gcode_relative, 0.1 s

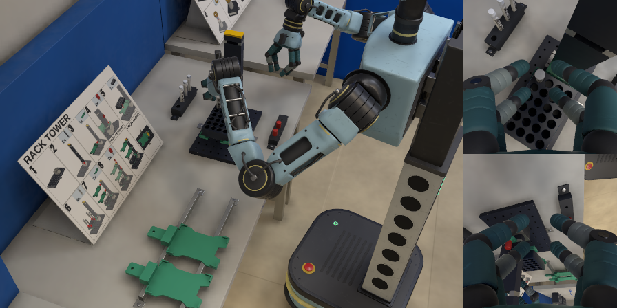R 422 -88 155, 3 37 -93, -100 8 0, 22, tips 19 -19 131, 19 19 131, -19 20 131, -19 -20 131. L 514 133 172, 42 -47 -78, -74 -68 1, 23, tips 18 20 131, 19 -19 131, -19 -19 131, -19 19 131. Base. Camera -171 1162 1117, 38 -61 -70, -85 -53 0

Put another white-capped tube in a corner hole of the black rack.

T1 G91 G1 X0.0 Y0.0 Z0.0 A0.0 B0.0 C0.0 S22.2
T2 G91 G1 X17.1 Y-3.7 Z4.6 A0.2 B0.2 C1.2 S22.5
